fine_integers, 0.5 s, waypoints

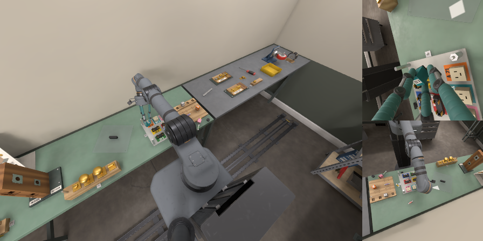R 576 49 99, -52 26 -81, 81 45 -38, 32. Base. Camera 0 130 879, 47 -32 -82, -56 -83 0
57609,4862,9864,-13820,-21090,1023,3244,0,0,0

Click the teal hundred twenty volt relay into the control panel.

60025,1315,9883,-21159,-14164,582,0,0,-3,0
